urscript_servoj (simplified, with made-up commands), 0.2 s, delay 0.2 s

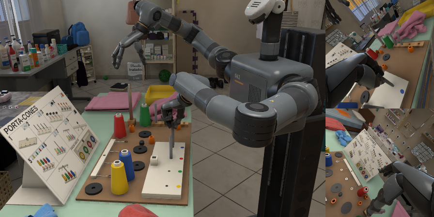R joints 74 105 -43 106 -81 79 -154, 496 -296 341, 0 0 -100, 100 0 0, 96, tips 17 -13 122, 29 106 123, 6 107 125, -18 107 121. L joints 80 49 -67 120 -109 57 -145, 383 -102 130, 3 -7 -100, -52 85 -7, 2, tips 17 -39 123, 25 -58 124, 6 -57 124, -13 -42 57. Torso joints 555. Camera 749 888 623, -29 -88 -37, -95 32 -3
right: servoj([1.2880, 1.8276, -0.7495, 1.8487, -1.4099, 1.3874, -2.6825])
right: rq_move(0)
right: set_thumb([0.017, -0.013, 0.122])
right: set_index([0.029, 0.106, 0.123])
right: set_middle([0.006, 0.107, 0.125])
right: set_ring([-0.018, 0.107, 0.121])
left: servoj([1.3974, 0.8572, -1.1630, 2.1007, -1.9014, 0.9895, -2.5330])
left: rq_move(249)
left: set_thumb([0.017, -0.039, 0.123])
left: set_index([0.025, -0.058, 0.124])
left: set_middle([0.006, -0.057, 0.124])
left: set_ring([-0.013, -0.042, 0.057])
set_torso([0.555])

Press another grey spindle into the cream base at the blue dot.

left: servoj([1.3823, 0.8505, -1.1804, 2.1005, -1.9304, 0.9760, -2.5262])
left: rq_move(253)
left: set_thumb([0.018, -0.051, 0.119])
left: set_index([0.024, -0.052, 0.122])
left: set_middle([0.006, -0.052, 0.121])
left: set_ring([-0.013, -0.041, 0.058])
